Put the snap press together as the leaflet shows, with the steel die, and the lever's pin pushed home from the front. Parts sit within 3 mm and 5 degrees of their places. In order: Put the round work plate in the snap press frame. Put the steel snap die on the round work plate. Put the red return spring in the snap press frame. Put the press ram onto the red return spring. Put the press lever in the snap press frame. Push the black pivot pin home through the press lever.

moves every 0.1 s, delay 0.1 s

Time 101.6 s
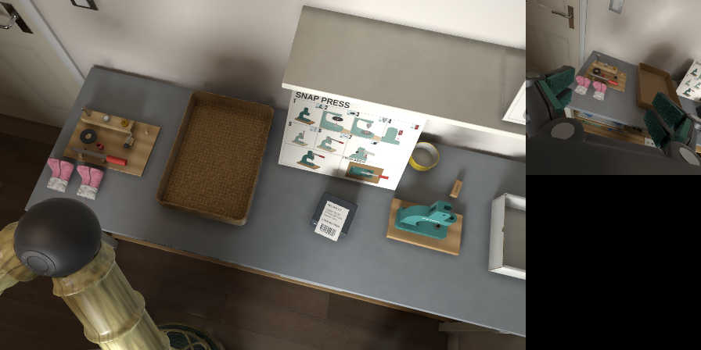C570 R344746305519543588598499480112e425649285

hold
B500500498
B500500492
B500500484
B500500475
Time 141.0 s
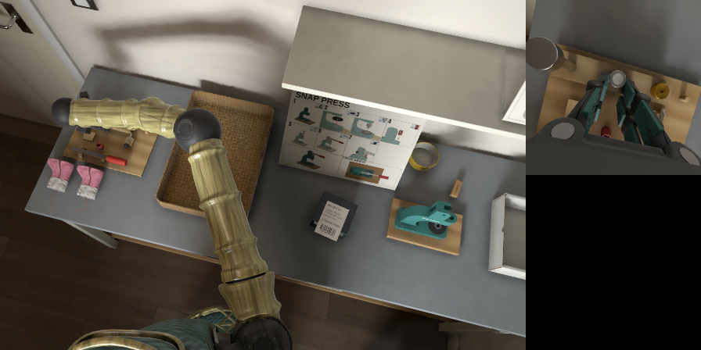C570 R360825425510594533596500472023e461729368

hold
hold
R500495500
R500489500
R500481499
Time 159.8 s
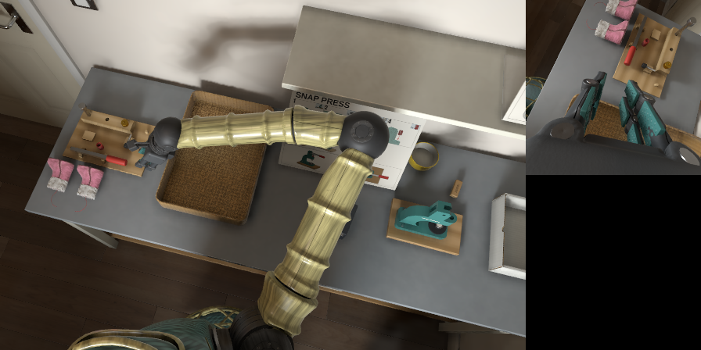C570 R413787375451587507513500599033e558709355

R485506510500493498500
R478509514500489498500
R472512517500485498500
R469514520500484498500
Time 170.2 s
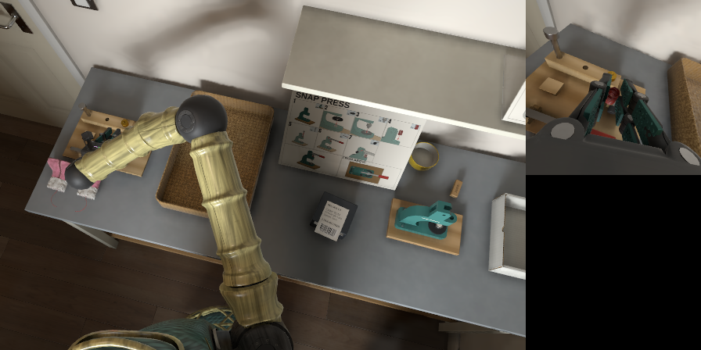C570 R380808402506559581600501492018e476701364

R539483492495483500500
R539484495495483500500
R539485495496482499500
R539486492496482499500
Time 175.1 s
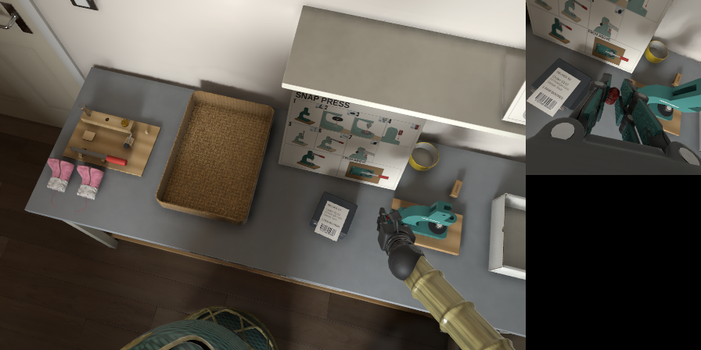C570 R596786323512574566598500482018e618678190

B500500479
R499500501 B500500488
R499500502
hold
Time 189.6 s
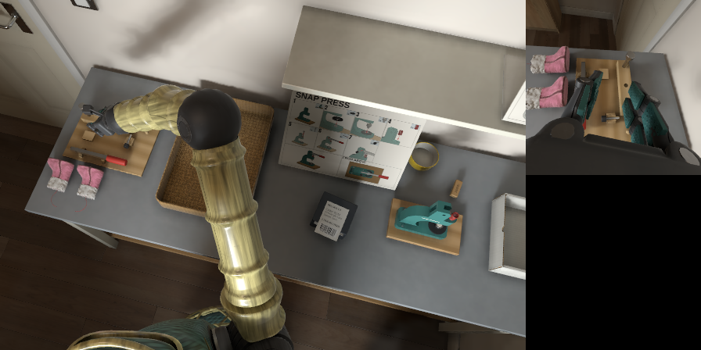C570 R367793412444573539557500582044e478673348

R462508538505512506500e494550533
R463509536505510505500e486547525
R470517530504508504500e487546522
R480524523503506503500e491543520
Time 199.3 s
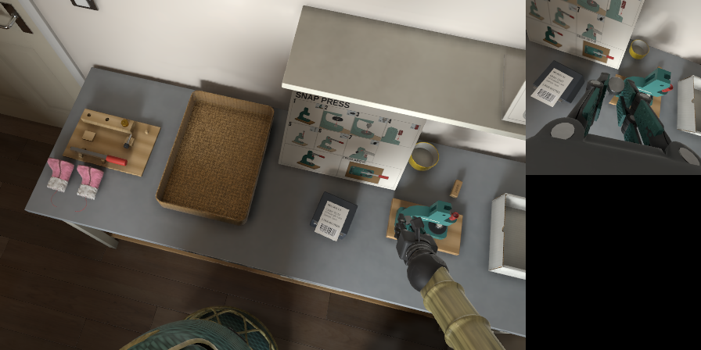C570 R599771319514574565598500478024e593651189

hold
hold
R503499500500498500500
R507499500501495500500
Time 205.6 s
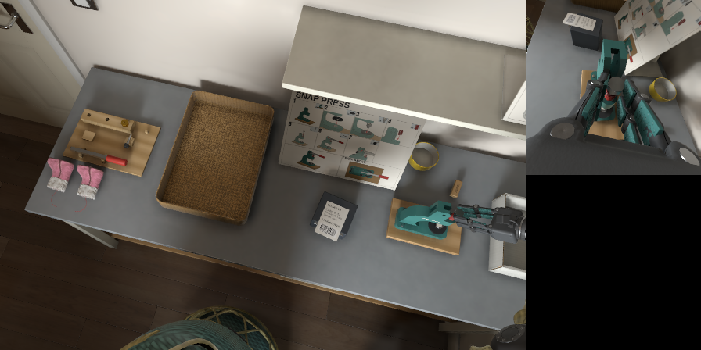C570 R650792331435565540552500585024e613690239

R499503500
hold
hold
hold
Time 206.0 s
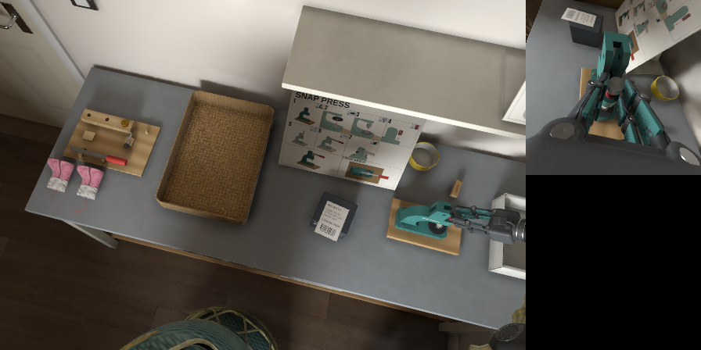C570 R650794331435565540552499585024e613690239

hold
R500499500499500500518
hold
hold
R499500500
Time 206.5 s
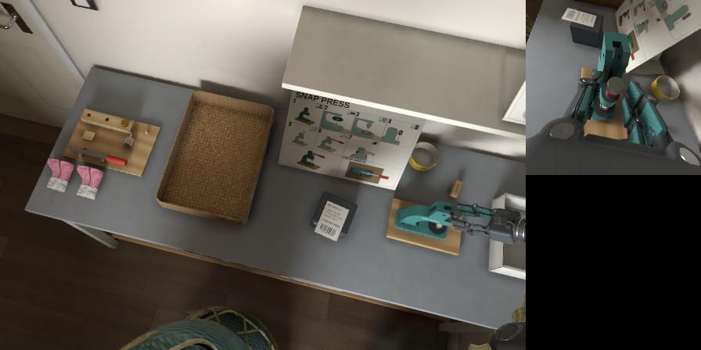C570 R650794331435565539552500585042e613690240

hold
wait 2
R502496498e499499501
R506492496e499498500
R511487493
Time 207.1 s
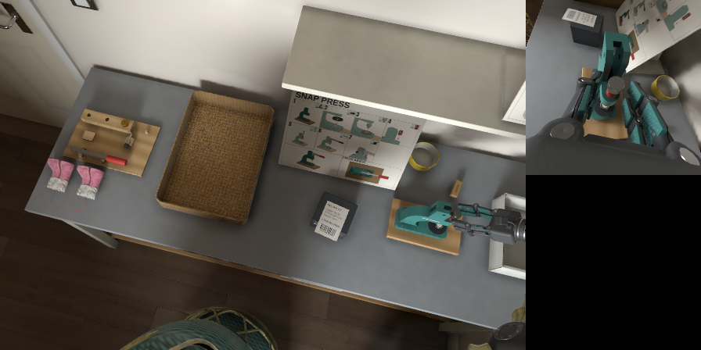C570 R651792330435565539552500585042e613690240

R512483492
R505474491501503500500
R493467492501506501496
R475465497501508501500
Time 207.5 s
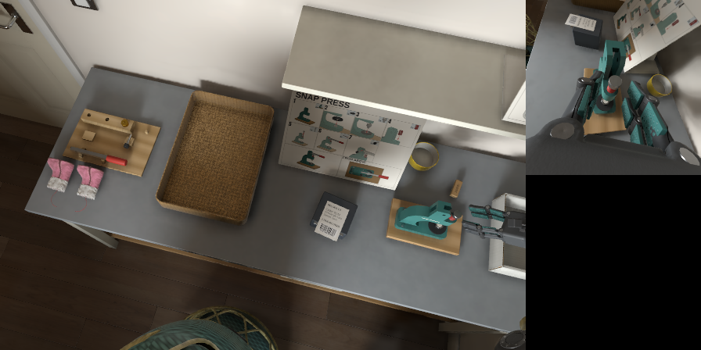C570 R653782326437564543556500583041e611683234

R461470503500510501494
R454477507500511501500
R452483507501511501497
R450489508501511501500
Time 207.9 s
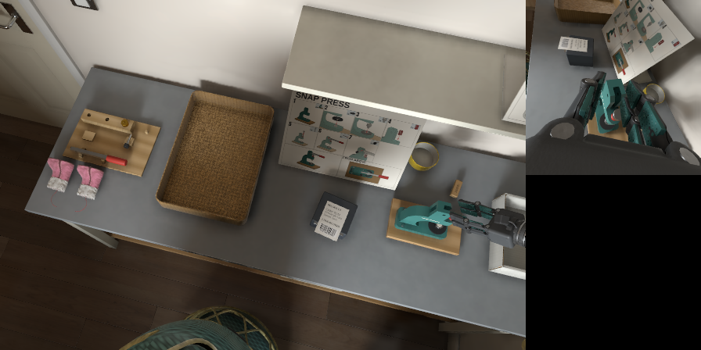C570 R635772329443563553568500573032e601666226

R450495509501511501500
R449502510501511501500e481479491
R450507509501510501500
R450512508501510501500
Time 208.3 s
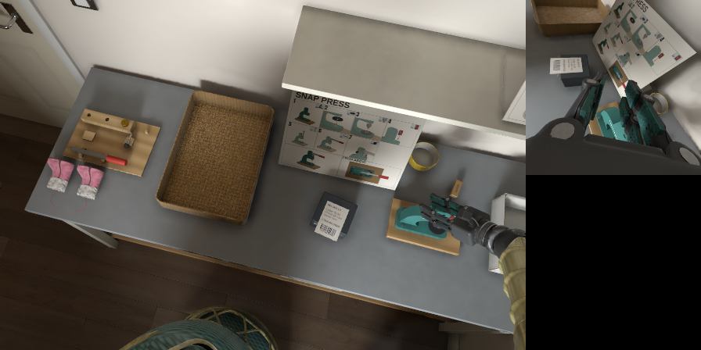C570 R613772333452561563579500561032e593657221

R452515508501511501497
R453518507501511501500
R454519507502510501500
R460519506502509501500
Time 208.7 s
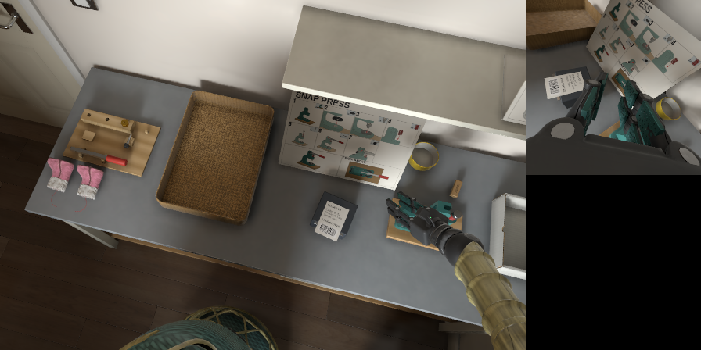C570 R593780336462560571588500548029e596657216

R467518505501508501500
R477513504501506500500
R486507502501503500500
R494503501
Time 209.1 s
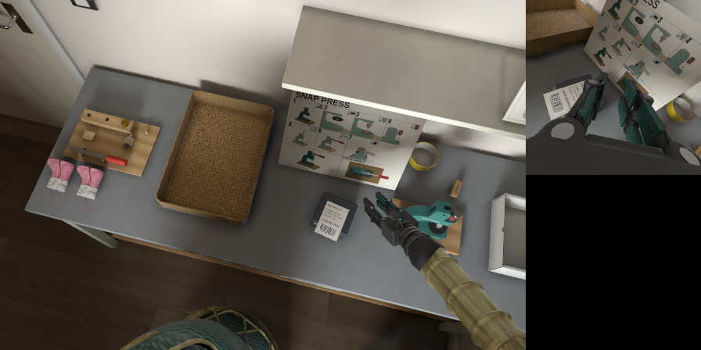C570 R582785338468559574592500540029e608668208

Re502502501
R499500501
R499500500500501500500
hold
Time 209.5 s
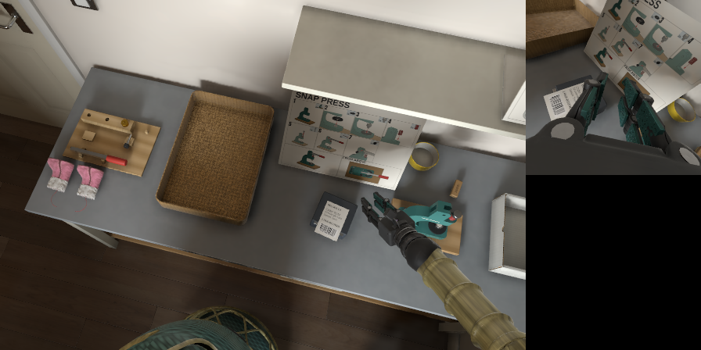C570 R581786338468559575592500539029e609669208

R501500500500500500500
hold
hold
hold
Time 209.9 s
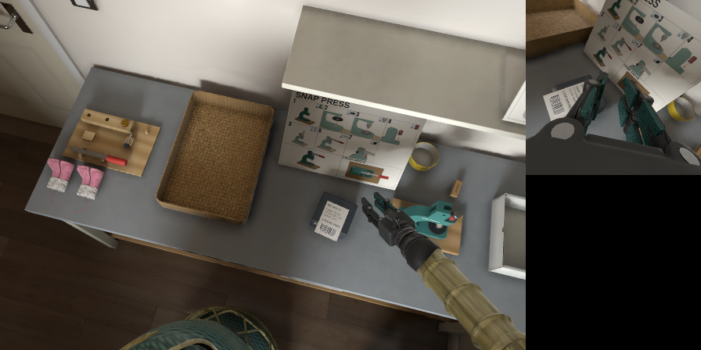C570 R582786338468559575592500539029e609669208

hold
R500500500
R500500500
R500500500
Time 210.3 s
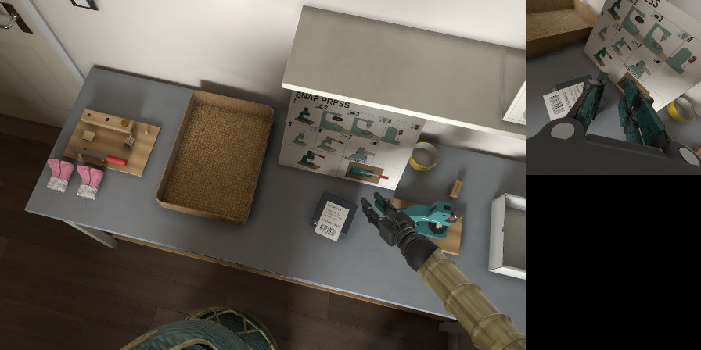C570 R582786338468559575592500539029e609669208

hold
hold
B500500502
B500500508
B500500518
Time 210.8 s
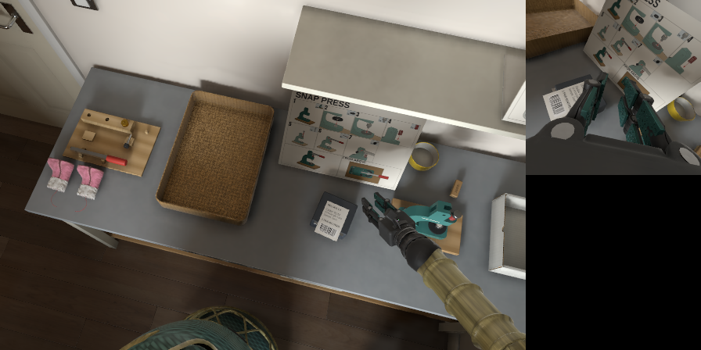C570 R582786338468559575592500539029e609669210

B500500528
R498500502 B500500537
B500500546
B500500554
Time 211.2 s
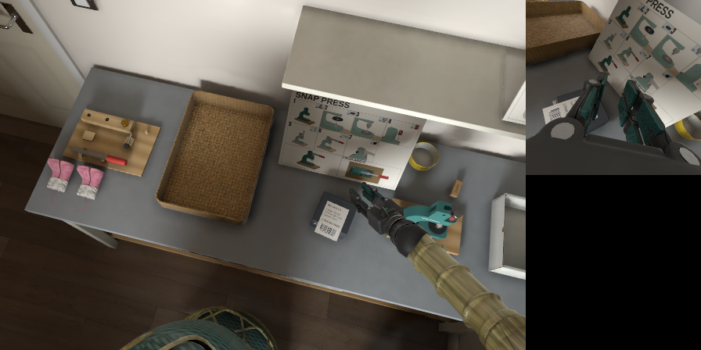C570 R569786350461559571588500548029e608669226

R499500501 B500500561
B500500568
B500500573
R498500500 B500500577
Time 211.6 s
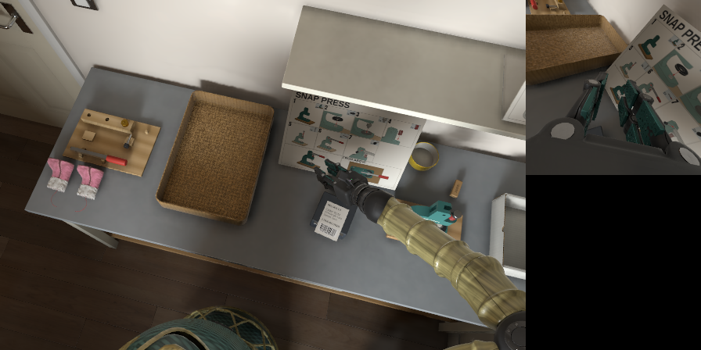C570 R540786369449559563577500563029e602669256

B500500579
B500500582
B500500582
B500500581
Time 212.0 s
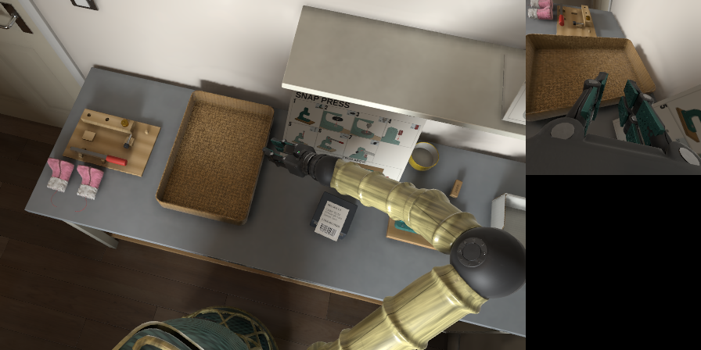C570 R500786385435559549560500580029e586669290

B500500580
R500499500 B500500578
B500500572
B500500568
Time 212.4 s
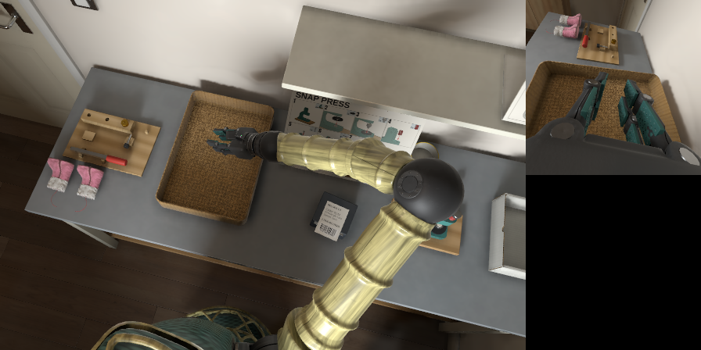C570 R458786390426559532540500592029e564669318

B500500562
B500500554
B500500546
R501500499 B500500538
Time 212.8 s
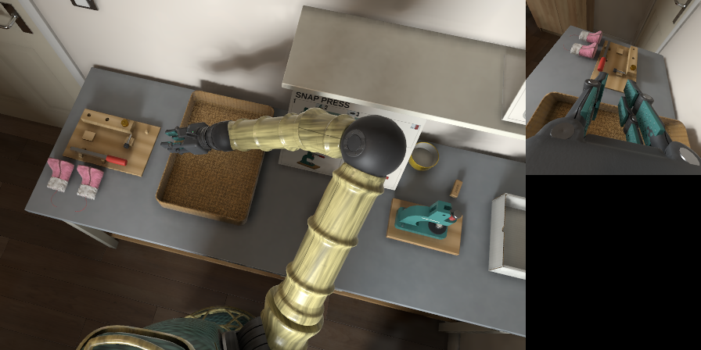C570 R426786388421559519523500597029e545669335

R502500500 B500500529
B500500519
R501499500 B500500510
R501499499
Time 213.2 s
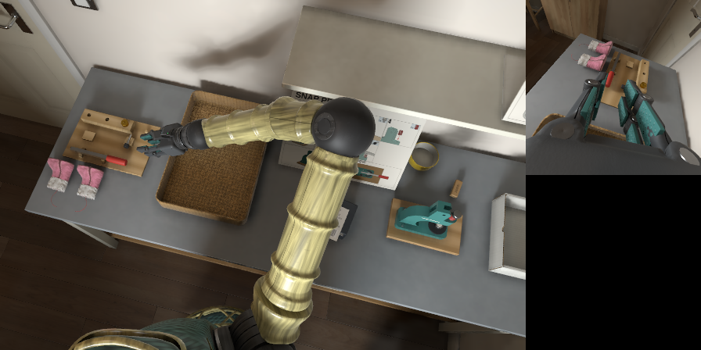C570 R412786386420559513516500599029e537669340

hold
hold
hold
R494502501
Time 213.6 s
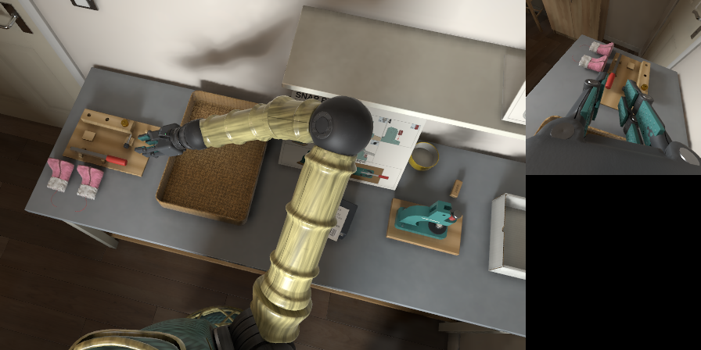C570 R412786385420559512515500599029e537669340

R488504502500501499500
R477509504
R468512506500502499500
R465514508500502499500
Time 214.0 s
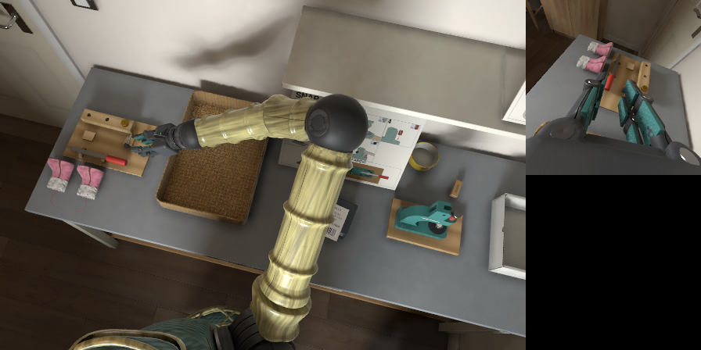C570 R403789387421560514517500599029e534676347

R466513507500502499500
R466512506500502499500e510560532
R463514509500503499500e494552529
R455516511500503499500e476544527
